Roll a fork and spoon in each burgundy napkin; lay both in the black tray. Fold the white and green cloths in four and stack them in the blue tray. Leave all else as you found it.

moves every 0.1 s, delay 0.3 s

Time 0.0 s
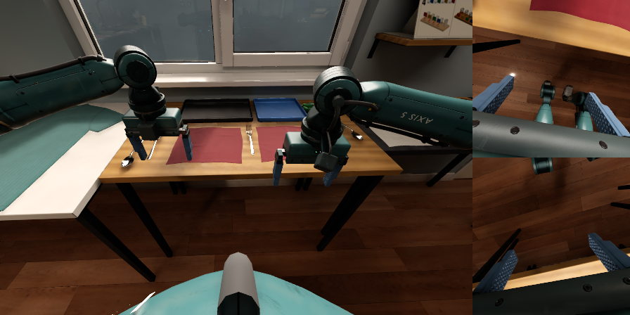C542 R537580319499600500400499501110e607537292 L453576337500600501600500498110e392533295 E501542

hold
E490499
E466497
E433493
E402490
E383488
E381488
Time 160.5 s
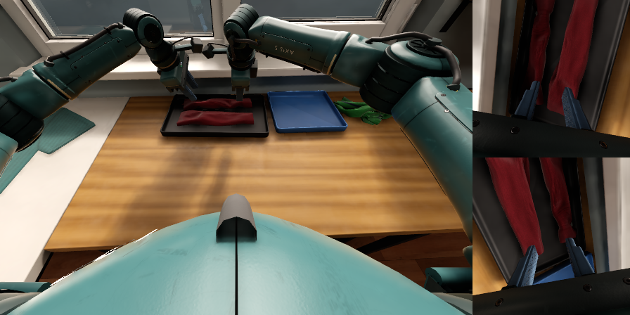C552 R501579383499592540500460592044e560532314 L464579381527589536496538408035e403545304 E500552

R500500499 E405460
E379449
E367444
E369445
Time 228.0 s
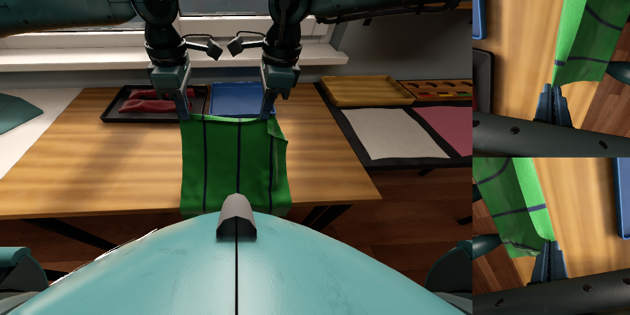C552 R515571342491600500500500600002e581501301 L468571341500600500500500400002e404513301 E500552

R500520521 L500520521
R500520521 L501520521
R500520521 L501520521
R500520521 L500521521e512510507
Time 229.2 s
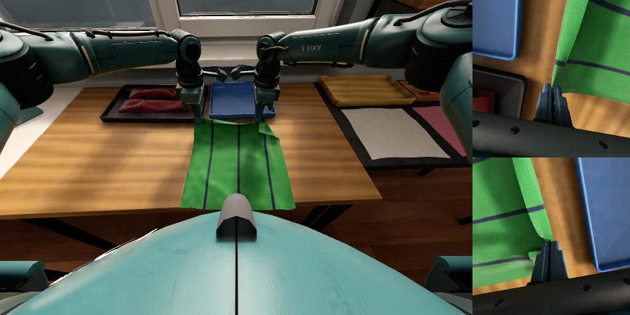C552 R515597369491600500500500600002e565524313 L467597368500600500500500400002e421530311 E500552

R500507508 L501507508
L500504504
R500501501
R500500500
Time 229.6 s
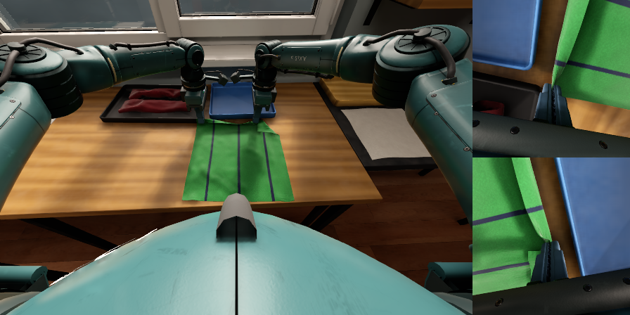C552 R515602375491600500500500600002e560530314 L468602374500600500500500400002e427534313 E500552

hold
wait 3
R500500501
hold
hold
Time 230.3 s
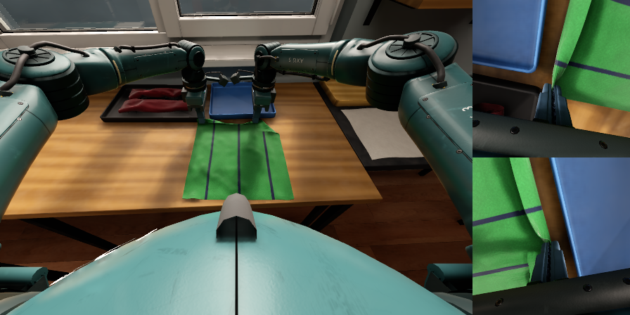C552 R515603376491600500500500600002e559530314 L468603374500600500500500400002e427534313 E500552

hold
R500499500500499500514
R500498500
hold
hold
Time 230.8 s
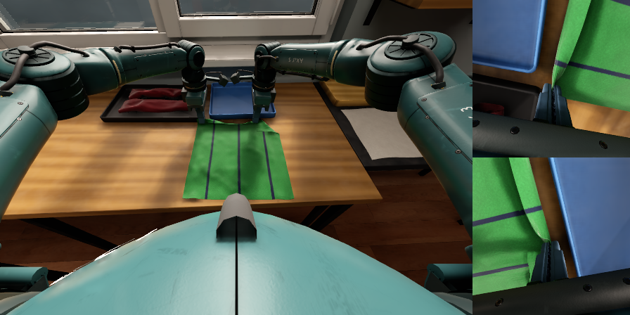C552 R515603376491600500500500600005e559530314 L468603374500600500500500400002e427534313 E500552

hold
R501494499500500499512
R502488499
R504483499500501498500
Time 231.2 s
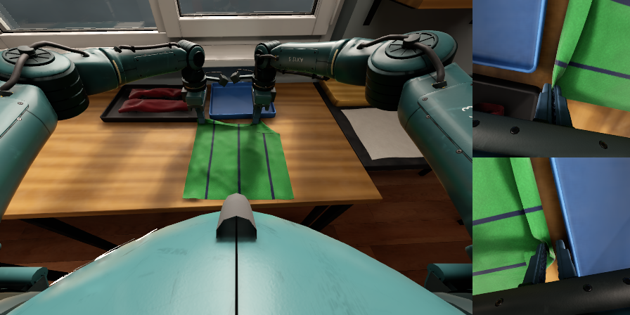C552 R515602376491600500499500600020e559530314 L468603374500600500500500400002e427534313 E500552

R506480498500501497500
R511483496500500497500
R515488495499500497500e510487497
R519494494499500497500e513487496
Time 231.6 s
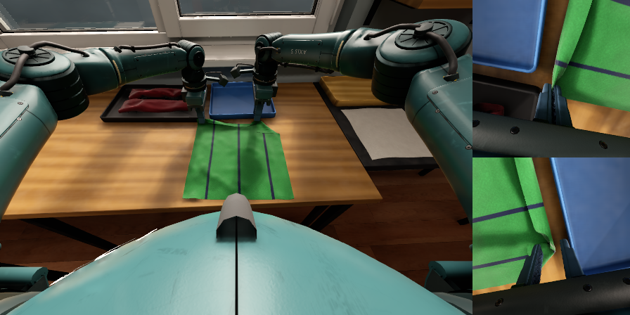C552 R517595375494600500500500600028e561526314 L468603374500600500500500400002e427534313 E500552

R522497493500500497500
R519499494500500498500
R514500496
R507500498500500499500
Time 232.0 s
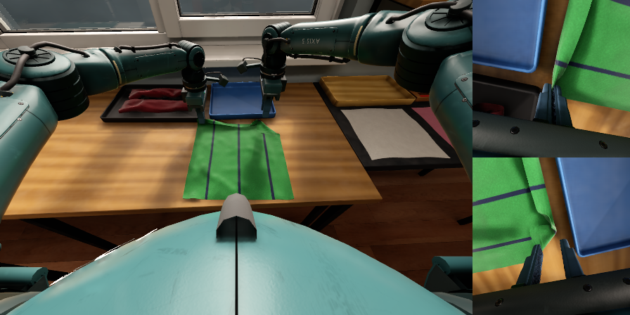C552 R525592373498600500500500600028e567520312 L468603375500600500500500400002e427534313 E500552

hold
R500500499
hold
hold
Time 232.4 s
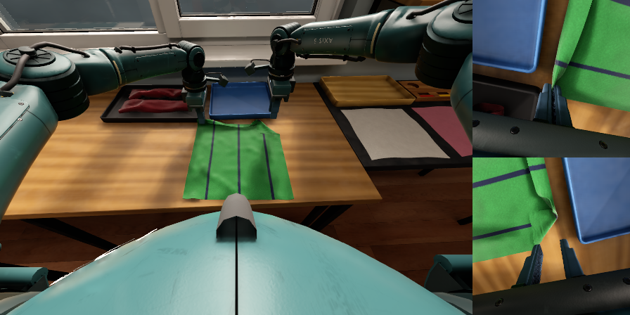C552 R529592372500600500500500600028e570519311 L468603375500600500500500400002e427534313 E500552

R500500500500501500500
R499500500500503500500
R498500500500505500500
R498500500500507500500
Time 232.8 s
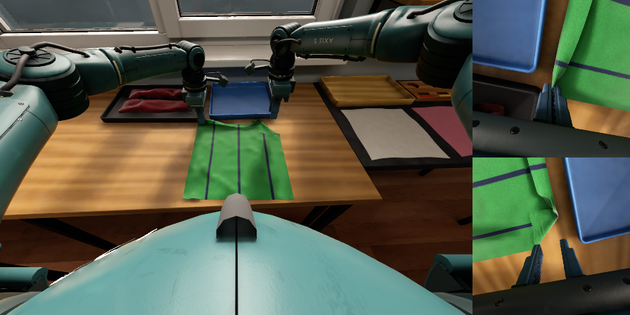C552 R529592371500600500501500600028e570519311 L468603374500600500500500400002e427534313 E500552

R498500499500509500500
R498500499500510500500
R497500498500512500500
R497500498500513500500
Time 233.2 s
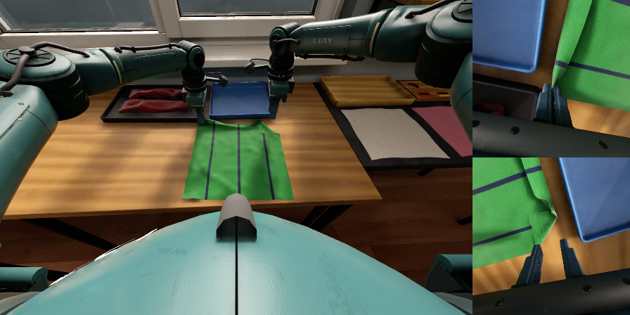C552 R528592371500600500511500599028e570519311 L468603374499600500500500400002e427534313 E500552

R497500498500514500500
R497500499500515500500
R496500498500515500500
R496500498500514500500
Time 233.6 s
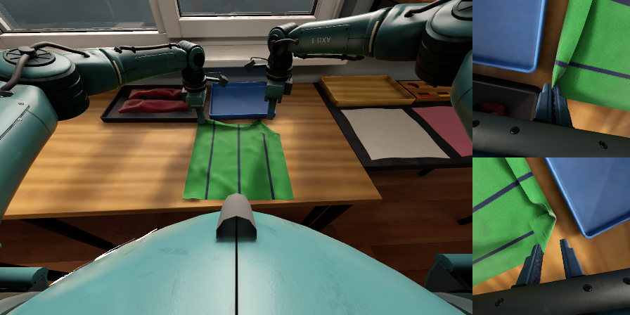C552 R527592370500600500530500595028e569518311 L468603375500600500500500400002e427534313 E500552

R496500498500514500500
R496500499500515500500
R496500499500515499500
R497500498501514499500
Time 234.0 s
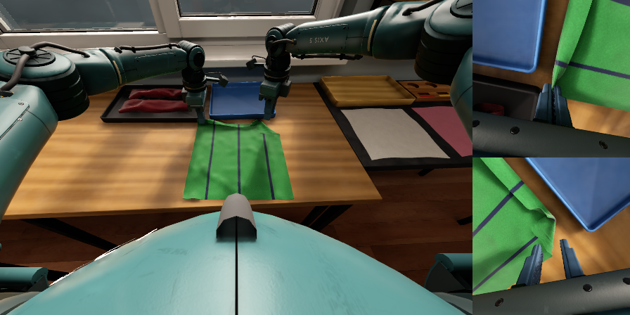C552 R525592370500600500554501584028e568518311 L468603375499600500500500400002e427534313 E500552

R497499498501514500500
R497500498500515500500
R496500498500515500500
R496500498500515500500e500502500
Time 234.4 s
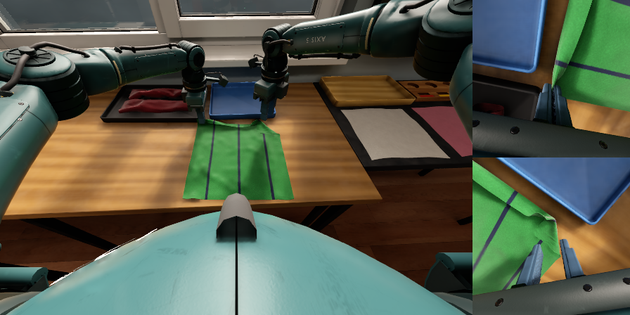C552 R523592369500600500569500572028e567516311 L468603375500600500500500400002e427534313 E500552

R496500498500515500500
R497501499500514500500
R497502499500514500500
R498504498500515500500
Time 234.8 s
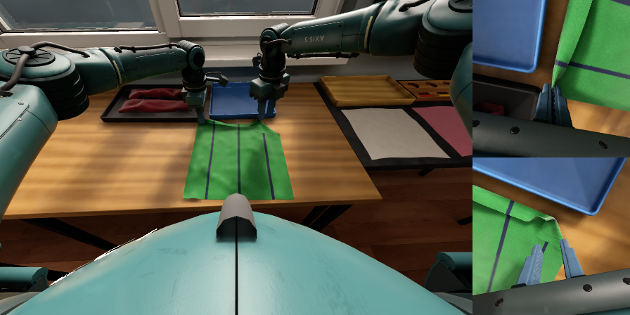C552 R522591368500600500584500554028e566516311 L468603374499600500500500400002e427534313 E500552

R498505498500515500500
R497504499500514500500
R497504499500514500500
R498504499500515500500
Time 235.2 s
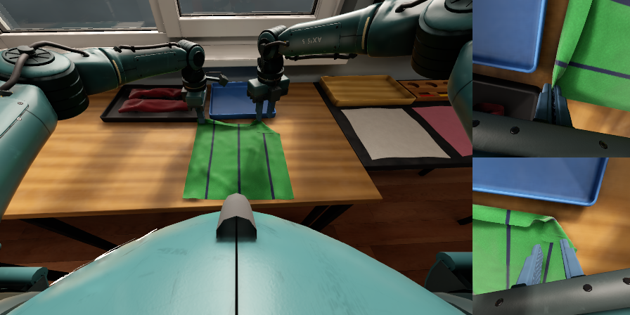C552 R521593367500600500594500534028e565516311 L468603375499600500500500400002e427534313 E500552

R498504498500514500500e502505501
R498505498500513500500e503506501
R499508499500511500500e499505502
R498511500501508500500e499505501
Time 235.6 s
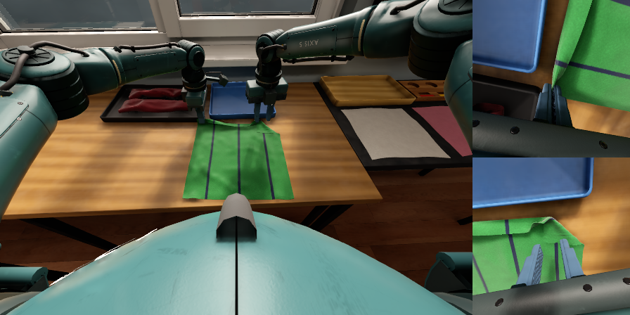C552 R519595367500600500599500513028e565517312 L468603375500600500500500400002e427534313 E500552

R499516500 L500500500
R500519500
R500516500
R500512499
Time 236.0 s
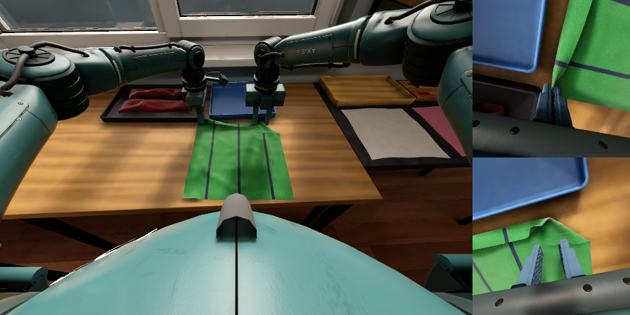C552 R519600367500600500600500500028e565520312 L468603375500600500500500400002e427534313 E500552

R500506500500500500500
hold
hold
hold
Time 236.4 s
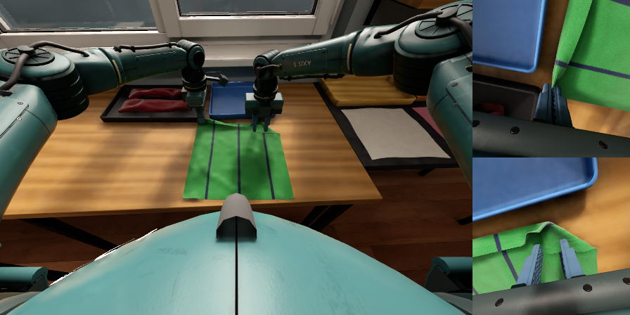C552 R519605367500600500600500500028e564523313 L468603375499600500500500400002e427534313 E500552

R500501500500500500492
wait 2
R500500500500500500492
hold
R500500500500500500495
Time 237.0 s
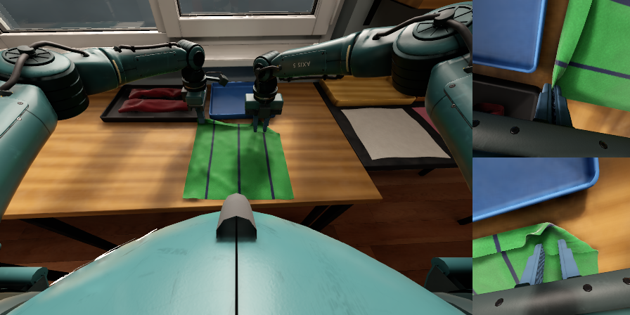C552 R519605367500600500600500500020e564523313 L468603375500600500500500400002e427534313 E500552

hold
R500501500500500500497
hold
hold
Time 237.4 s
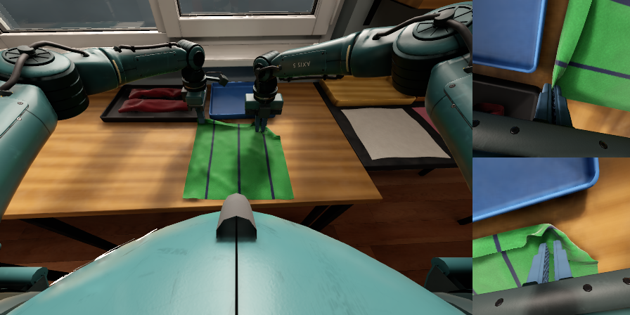C552 R519605367500600500600500500007e564523313 L468603375500600500500500400002e427534313 E500552

hold
R501500500499498500500 L500499500
R502496500500497500490
R503493500500496499500 L500497499
